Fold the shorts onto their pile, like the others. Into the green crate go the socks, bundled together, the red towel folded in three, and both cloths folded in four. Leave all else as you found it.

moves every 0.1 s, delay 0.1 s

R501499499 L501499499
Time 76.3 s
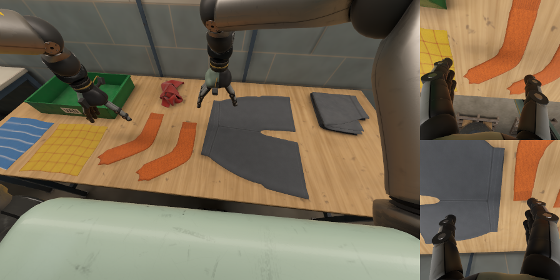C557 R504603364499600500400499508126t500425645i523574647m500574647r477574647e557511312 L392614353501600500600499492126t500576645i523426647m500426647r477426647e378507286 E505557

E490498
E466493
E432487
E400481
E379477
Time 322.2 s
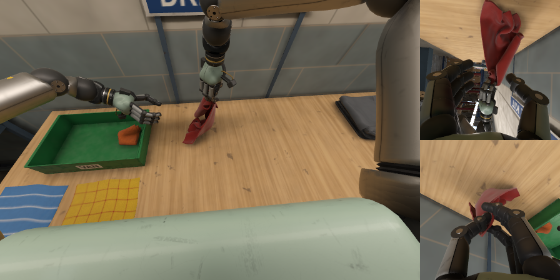C557 R500595366495600508433503426000t500495644i523495643m500511649r477493642e564508320 L442606356586550510489500599061t500540645i523462647m500461647r477462647e362551272 E495557

R521469493504484496500
R519469493505485496500
R518467493505484496500
R517466493505484496500
R517466494505485496500
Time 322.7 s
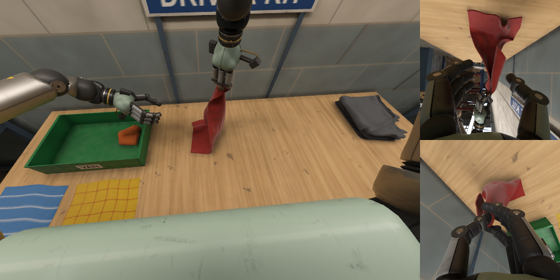C557 R510578363499599517459515410000t500495644i523495643m500511649r477493642e572496311 L442606356586550510489500599061t500540645i523462647m500461647r477462647e362551272 E495557

R517466494506485496500e511481478
R516466494506484497500e512482477
R516465493505484497500
R515465493505485496500
R514465494505485496500
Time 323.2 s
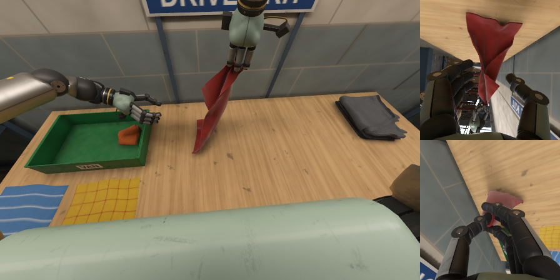C557 R518559361498596527488527404000t500496644i523495643m500511649r477493642e580486298 L442606356586550510489500599061t500540645i523462647m500461647r477462647e362551273 E495557

R513465495505485497500
R510473496504489498500
R507484496503493499500
R504492498
hold
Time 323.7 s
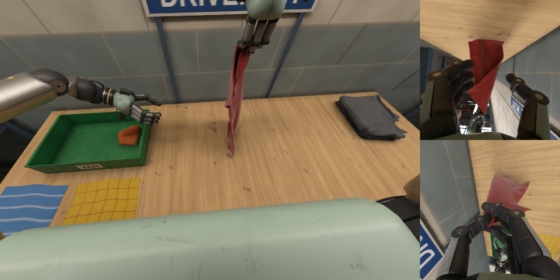C557 R523545359496594534509534407000t500496644i523495643m500511649r477493642e586482289 L442606356586550510489500599061t500540645i523462647m500461647r477462647e361551273 E495557

R500500499500500499500
hold
hold
hold
E500499
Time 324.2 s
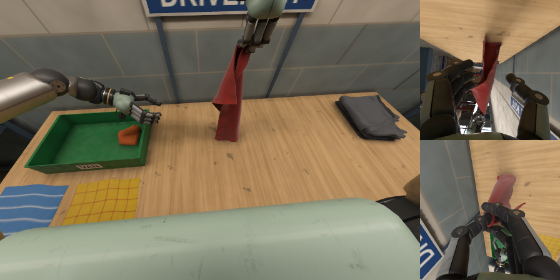C557 R523545359497594534510534407000t500496644i523495643m500511649r477493642e585481289 L442606356586550510489500599061t500540645i523462647m500461647r477462647e362551273 E495557

E497485
E492462
R501499499 E488442
E488442
hold
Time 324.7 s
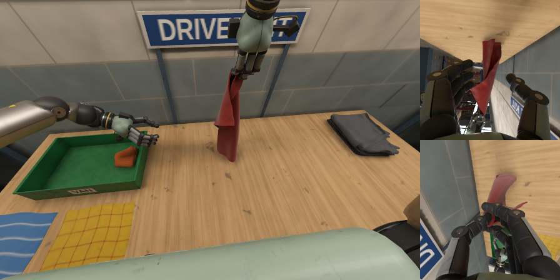C548 R519548358496594534513534407000t500496644i523495643m500511649r477493642e583484290 L438608352586550513486500599061t500540645i523462647m500461647r477462647e360553266 E493548

hold
hold
hold
hold
hold
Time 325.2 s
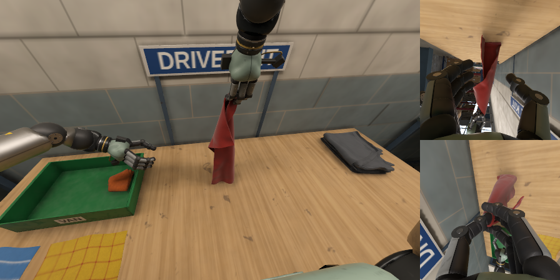C542 R516550358495594534515534407000t500496644i523495643m500511649r477493642e582486290 L436610350585550514484500599061t500540645i523462647m500461647r477462647e360555262 E492542

hold
hold
hold
hold
hold
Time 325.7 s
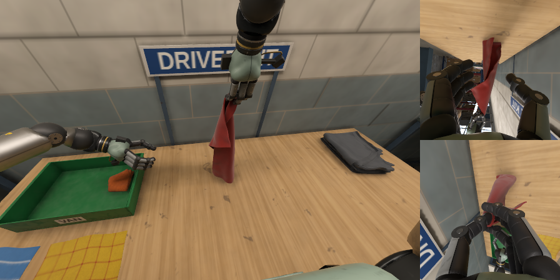C542 R516550358495594534515534407000t500496644i523495643m500511649r477493642e582486290 L436610350585550514484500599061t500540645i523462647m500461647r477462647e360555262 E492542

hold
hold
hold
hold
hold
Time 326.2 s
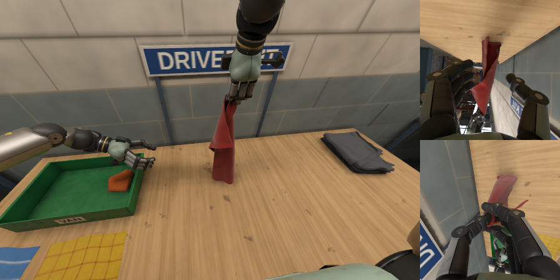C542 R516550358495594534515534407000t500496644i523495643m500511649r477493642e582486290 L436610350585550514484500599061t500540645i523462647m500461647r477462647e360555262 E492542

hold
hold
hold
hold
hold
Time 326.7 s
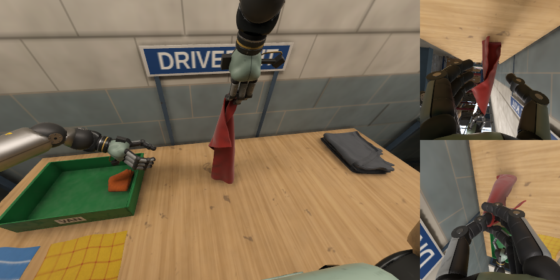C542 R516550358495594534515534407000t500496644i523495643m500511649r477493642e582486290 L436610350585550514484500599061t500540645i523462647m500461647r477462647e360555262 E492542

hold
hold
hold
hold
hold
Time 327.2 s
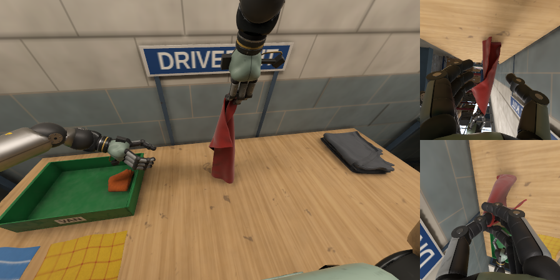C542 R516550358495594534515534407000t500496644i523495643m500511649r477493642e582486290 L436610350585550514484500599061t500540645i523462647m500461647r477462647e360555262 E492542

hold
hold
hold
hold
hold
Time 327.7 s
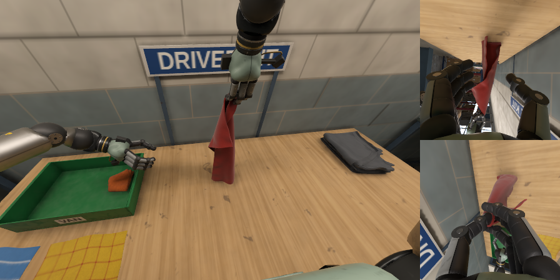C542 R516550358495594534515534407000t500496644i523495643m500511649r477493642e582486290 L436610350585550514484500599061t500540645i523462647m500461647r477462647e360555262 E492542

hold
hold
hold
hold
hold
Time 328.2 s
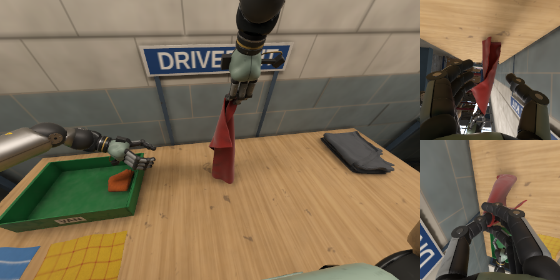C542 R516550358495594534515534407000t500496644i523495643m500511649r477493642e582486290 L436610350585550514484500599061t500540645i523462647m500461647r477462647e360555262 E492542

hold
hold
hold
hold
hold
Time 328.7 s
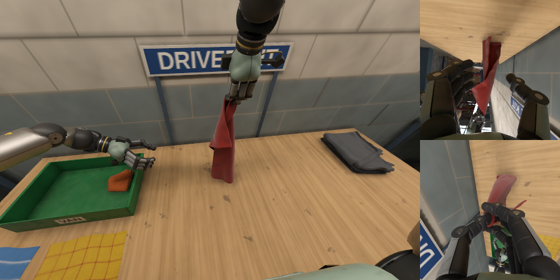C542 R516550358495594534515534407000t500496644i523495643m500511649r477493642e582486290 L436610350585550514484500599061t500540645i523462647m500461647r477462647e360555262 E492542

hold
hold
hold
hold
hold
hold
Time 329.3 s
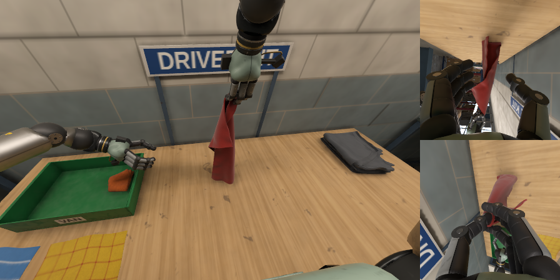C542 R516550358495594534515534407000t500496644i523495643m500511649r477493642e582486290 L436610350585550514484500599061t500540645i523462647m500461647r477462647e360555262 E492542

hold
hold
hold
hold
hold
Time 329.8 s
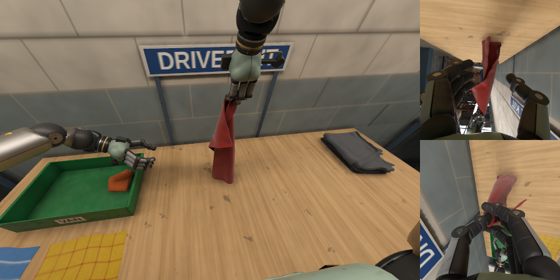C542 R516550358495594534515534407000t500496644i523495643m500511649r477493642e582486290 L436610350585550514484500599061t500540645i523462647m500461647r477462647e360555262 E492542

hold
hold
hold
hold
R502499499500502501500 L504497499500499500500
R501499499499505501500 L507495498500498500500
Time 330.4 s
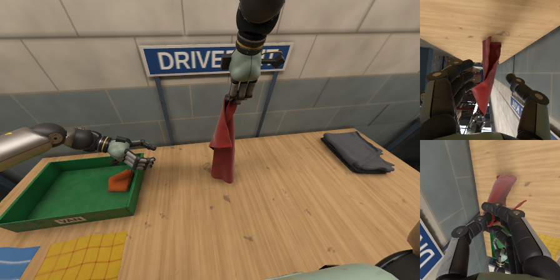C542 R516550358495594534514534407000t500496644i523495643m500511649r477493642e582486290 L436610350585550514483500599061t500540645i523462647m500461647r477462647e360555262 E492542

R501499499499509501500e491497500 L511492497500496500500t500496500i500502500m500502500r500502500
R501499499499512501500 L514489497501494499500t500499500i500501500m500501500r500501500
R501498498499512501500e488495498 L515489497501494499500t500497500i500502500m500502500r500502500
R501498498498512502500e487494497 L515489497500494500500t500500499i500501500
R501498499498513502500 L516489497500494500500
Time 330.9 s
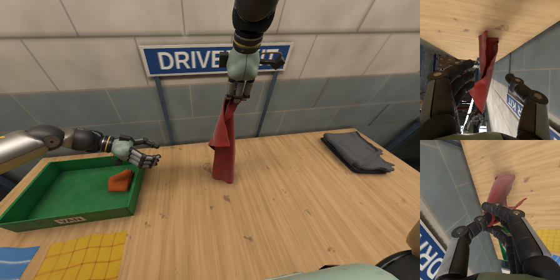C542 R516549357499595532496532405000t500496644i523495643m500511649r477493642e579484290 L443605350584549522475500597057t500538645i523463647m500463647r477463647e358555259 E492542

R501499500499513501500 L516489498500494500500t500499500
R501500500499513501500e487496499 L516490498500493500500t500500501i500501500
R501499499498513501500e486493495 L516490497500493500500t500499500m500501500r500501500
R502498498498512502500 L515489496501494500500
R501498498499512502500 L515488497501494500500t500499500i500501500m500501500r500501500
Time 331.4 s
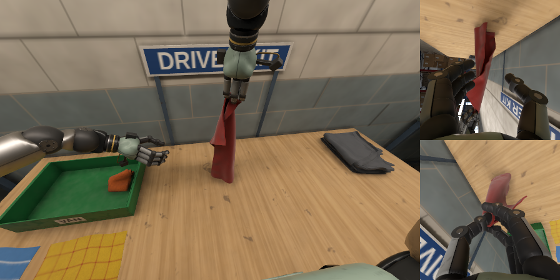C542 R516549358504596528472528408000t500496644i523495643m500512649r477493642e572481288 L451600349581550532463500593056t500537645i523464647m500464647r477464647e357555256 E492542

R502499499499513501500 L516489497500494499500m500501500r500501500
R502499500498513501500e485498500 L517489498500494499500i500502500m500502500r500502500
R501499500498513502500 L516490498501494500500i500501500
R500498499498512502500e487498499 L515489497501494500500t500499500i500501500
R501499499498512501500 L515489496500494500500i500501500
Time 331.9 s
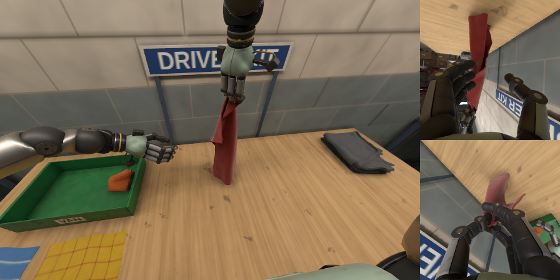C542 R516549358508597523450524417000t500496644i523495643m500512650r477493642e567480288 L459594348577549542453499588054t500537645i523465647m500465647r477465647e358555256 E492542

R501498499499513501500e487498499 L516489497500494500500t500499500m500501500r500501500
R501499499499513501500 L516489497500494500500t500499500i500501500
R502499499499512501500e488499500 L516489497501493500500t500499500i500501500m500501500r500501500
R502499499498513502500 L516489497501493500500t500496500i500502500m500502500r500502500
R501498499498513502500 L517489497500494500500t500499500m500501500r500501500
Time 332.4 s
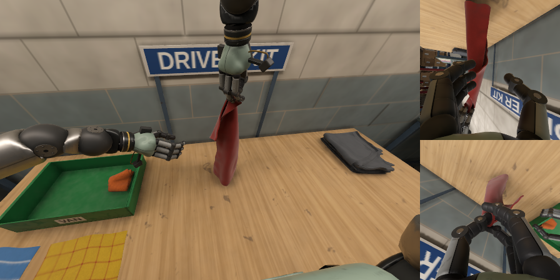C542 R516549358511598518431520430000t500496644i523495643m500512650r477493642e561479288 L466589347571548551442499582052t500536645i523466647m500466647r477466647e359553259 E492542

R501499499498512501500e488500501 L516489498500494500500t500499500
R502499499498513501500e486498497 L516489498501494500500t500499500r500501500
R501498499499513502500 L516489497501494500500m500501500e507492514
R501498499499512502500e490501501 L515490496500494500500e508490515
R502499499498512501500 L516489497500494500500i500501500e510491517
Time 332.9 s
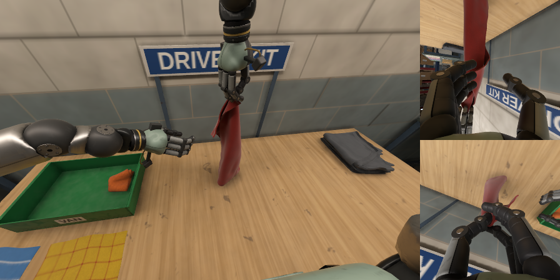C542 R516549358511599512416516448000t500496644i523495643m500512650r477493642e556479288 L475584347565548559433499574049t500534645i523467647m500467647r477468647e362550266 E492542

R501499499498513501500e488502501 L516490498500494500500e511490518
R501499499499513502500 L516489498500494500500i500501500m500501500r500501500
R501499499499512502500e491502502 L516489497501493500500t500499500i500502500m500502500r500502500
R502499499498513501500 L516489497501493500500t500496499
R502499499498512501500e489502502 L515490497500494500500t500499500i500501500
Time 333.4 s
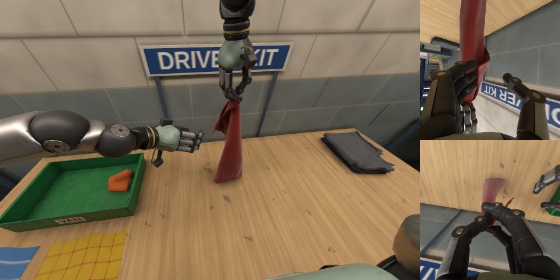C542 R516548358511599505406512469000t500496644i523495643m500512650r477493642e551479287 L482578346558547567425500566047t500533645i523469647m500469647r477469647e368544275 E492542

R501499499499509501500 L511492498500496500500
R501499499500506501500e495500500 L508494498500497500500
hold
R501499498
R501499498500500500500
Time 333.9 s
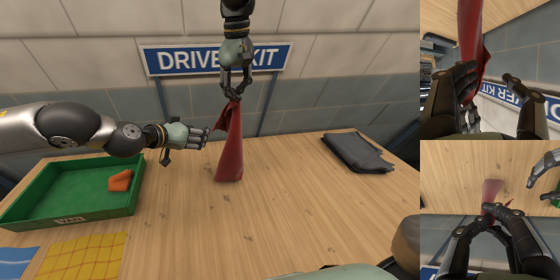C542 R516548358510599502402511481000t500496644i523495643m500512650r477493642e548479287 L486575345554547570421500561045t500532645i523469647m500469647r477469647e373538282 E492542

hold
hold
hold
hold
hold
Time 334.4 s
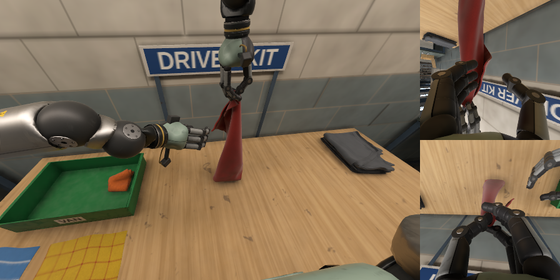C542 R516548358510599502402511481000t500496644i523495643m500512650r477493642e548479287 L486575346554547570421500561045t500532645i523469647m500469647r477469647e374538282 E492542

hold
hold
hold
hold
hold
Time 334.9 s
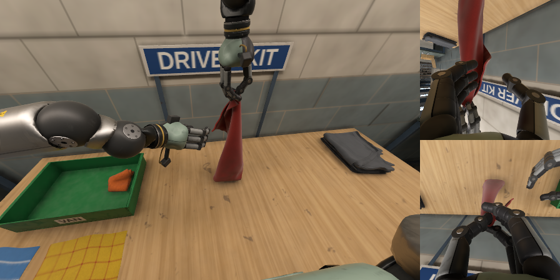C542 R516548358510599502402511481000t500496644i523495643m500512650r477493642e548479287 L486575346554547570421500561045t500532645i523469647m500469647r477469647e374538282 E492542

hold
L505499501
L509499504t500499500i500501500m500501500r500501500
L514500508
L518501510t500498500i500502500m500502500r500502500
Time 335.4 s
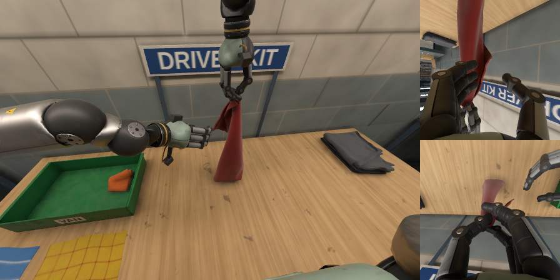C542 R516548358510599502402511481000t500496644i523495643m500512650r477493642e548479287 L489575347554547570421500561045t500532645i523470647m500470647r477470647e375538284 E492542

L519501512t500497499r500502499
L518501512t500493499i500504499m500504499r500504499
L516503513t500497500i500503500m500502500r500502500e514501513
L515505514t500496500i500503500m500503500r500502500
L513507513t500500501i500501500m500501500r500500501
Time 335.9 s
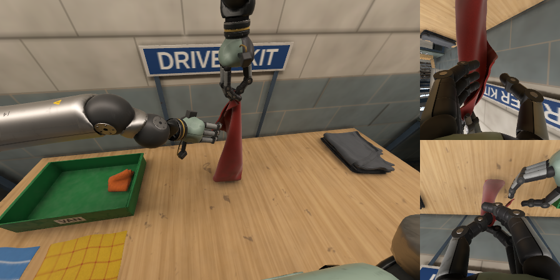C542 R516548358510599502402511481000t500496644i523495643m500512650r477493642e548479287 L498577355554547570421500561037t500527644i523473647m500473647r477473646e384538292 E492542

L511508511t500497500i500503500m500504500r500504500
L508506508t500497500m500502500r500502500
L505504504t500499500i500501500m500501500
L502501501t500498500i500501500m500501500r500502500
Lt500492498i500504499m500504499r500505499
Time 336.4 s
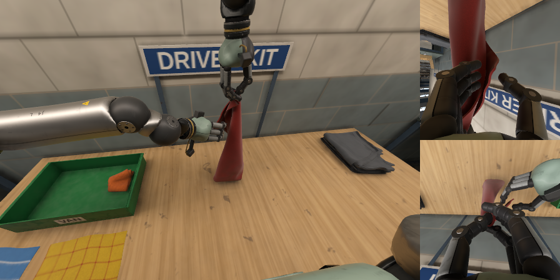C542 R516548358510599502402511481000t500497644i523495643m500512650r477493642e548479287 L502580360554547570421500561032t500525645i523476647m500476647r477475647e388541296 E492542

Lt500499500i500501500m500501500r500501500
Lt500501500
Lt500500501i500501501m500501501r500501501
L501500501t500496500i500504500m500504500r500505500
L501501502t500496500i500505500m500505500
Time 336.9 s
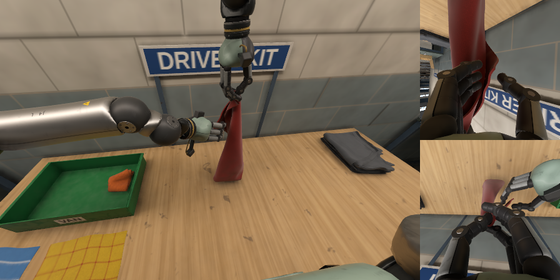C542 R516548358510599502402511481000t500497644i523495643m500512650r477493642e548479287 L502580360554547570421500561027t500522645i523478647m500478647r477478647e388541296 E492542

Lt500496500i500505500m500505500r500506500
L500499499t500496500i500505500m500505500r500505500
Lt500496500i500505500m500505500r500505500
Lt500496501i500505500m500505500r500505500
Lt500496501i500505500m500505500r500505500
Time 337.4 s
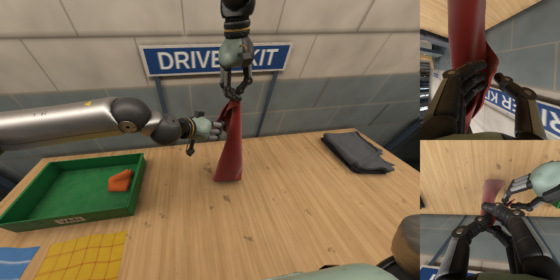C542 R516548358510599502402511481000t500497644i523495643m500512650r477493642e548479287 L502581361554547570421500561013t500516645i523485647m500485647r477486647e389541297 E492542

Lt500496500i500505500m500505500r500505500
Lt500494500i500505500m500505500r500505500
Lt500494500i500505500m500505500r500506500
Lt500495500i500506500m500505500r500506500
Lt500494500i500506500m500506500r500506500
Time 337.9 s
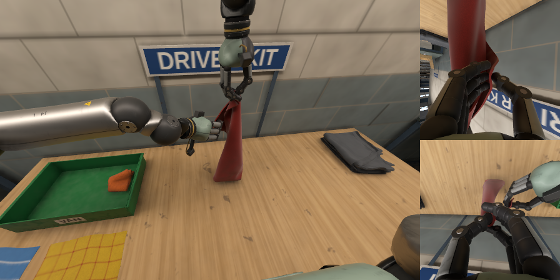C542 R516548358510599502402511481000t500497644i523495643m500512650r477493642e548479287 L502581361554547570421500561002t500511646i523493647m500491647r477494647e389541297 E492542

Lt500493499i500506500m500507499r500506500
Lt500496498i500502499m500504498r500502499
Lt500488495i500505498m500509497r500505498
Lt500481491i500507497m500513495r500508496
Lt500477488i500509496m500516493r500511495
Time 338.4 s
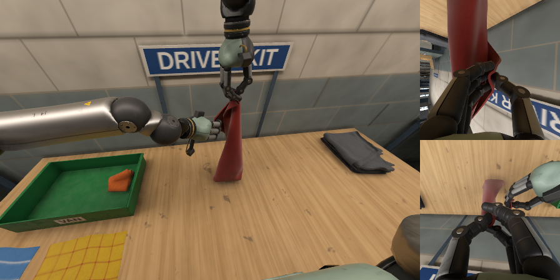C542 R516548358510599502402511481000t500497644i523495643m500512650r477493642e548479287 L502581361554547570421500561000t500509646i523500646m500491649r477499646e389541297 E492542

hold
hold
hold
hold
L500500499
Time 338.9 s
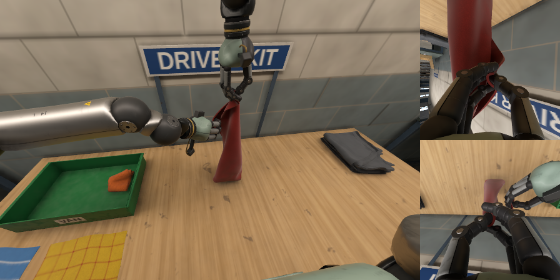C542 R516548358510599502402511481000t500497644i523495643m500512650r477493642e548479287 L502581361554547570421500561000t500507646i523505643m500490649r477504644e389541297 E492542

hold
hold
hold
hold
hold
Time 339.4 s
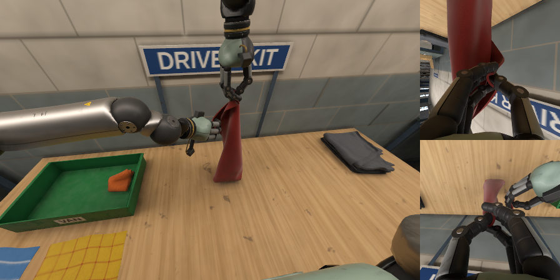C542 R516548358510599502402511481000t500497644i523495643m500512650r477493642e548479287 L502581361554547570421500561000t500507646i523505643m500490649r477504644e388541296 E492542

hold
hold
hold
R500499499501497500500 L497497499500501502500
R500498500502494499500 L494495499500502504500
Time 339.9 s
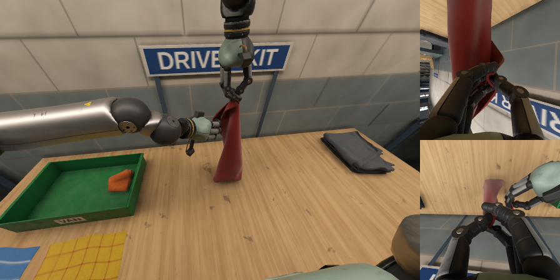C542 R516548358510599503402511481000t500497644i523495643m500512650r477493642e548479287 L502581361554548569421500561000t500507646i523505643m500490649r477504644e388541296 E492542

R500496501502490499500 L490492498499503507500
R499496501503486499500 L487490499498504510500
R499496502504484499500 L486488500498504511500
R500495502504485499500 L487488499498504510500
R500495503504485499500e506500501 L487488499498504510500
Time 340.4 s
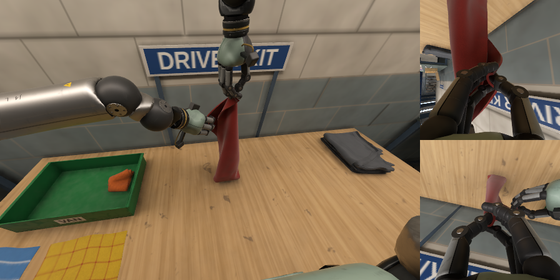C542 R516547360511599510410514459000t500497644i523495643m500512650r477493642e550478285 L495577361550557565426489567000t500506645i523505643m500490649r477505644e387534294 E492542

R500496502504484499500e508501502 L487487500498504511500
R500497502504485499500e509501502 L488486500499504511500e505479495
R500496502504485499500i500499500e509501503 L488485500499504511500
R500495502504485499500e509500502 L487485499498504511500
R499496502504485498500e509501503 L487483499498504511500
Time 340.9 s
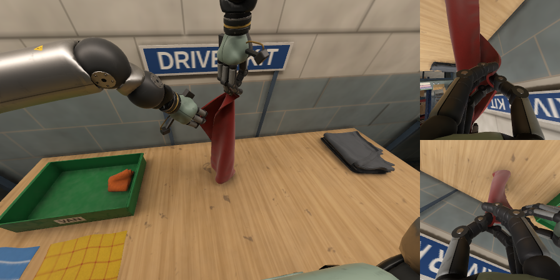C542 R515545362508598520426519436000t500497644i523495643m500512650r477493642e556477284 L488569361543568559436477573000t500506645i523505643m500490649r477505644e388524291 E492542

R499496502504485498500e510502504 L488482500498504510500
R500496503504484499500e511502503 L488482500498504510500
R500496503504485499500e512503503 L488482500498504511500r500504498
R500495502504485499500e512504505 L489480499498505511500
R500496502503485499500e512503504 L490480499499505511500
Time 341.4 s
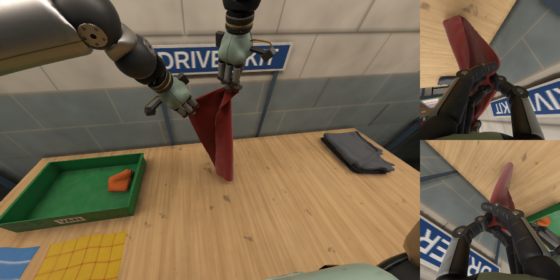C542 R514543364504596529447527419000t500497644i523494642m500512650r477493642e562478285 L481560361533578553447468579000t500506645i523505643m500490649r477505644e392514288 E492542

R500496502503484499500e512503504 L491481500499504511500e515477494
R500496503504484499500e513505506 L492481501498504511500e519473491
R500496503504485499500r500499500e512505504 L492481500498504510500e521472489
R500496502504485499500e510503501 L493481500499504510500e522472488
R500495502504485499500e511504503 L494482500499504511500e524473488
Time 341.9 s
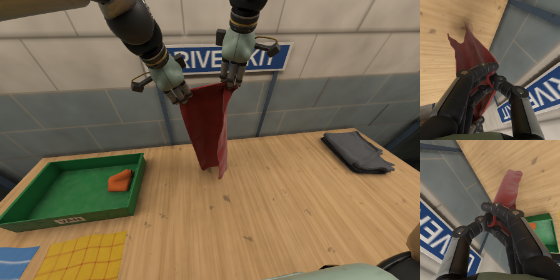C542 R513541367496593535473533409000t500497643i523494642m500512650r477493642e570480286 L476551362521585548461462584000t500506645i523506643m500490649r477505644e401501283 E492542

R499495502504485499500m500479492e513506507 L494481500499504511500e527474488
R500496503504485499500e512506506 L495481501498504510500e528476488
R500497503504484498500e512507506 L495481501498504510500e531478488
R499496502504485499500 L496482501499503510500
R500497501502489499500e508506506 L497486500500503508500
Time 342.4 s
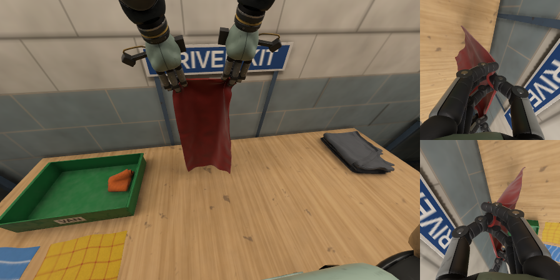C542 R513539369487591540502540409000t500497643i523494642m500512650r477492642e577482288 L472541363507589544477458588000t500506645i523506643m500490649r477505644e415487276 E492542

R500497501502494499500 L498491499500502505500
R499498500501497500500
hold
L498499498500500500500
hold
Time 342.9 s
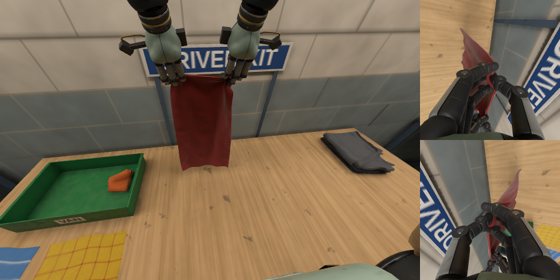C542 R513538370484590540510542410000t500497643i523494642m500512650r477492642e580484289 L472539363503590544482458589000t500506645i523506643m500490649r477505644e421484274 E492542

hold
hold
hold
L499499499
hold
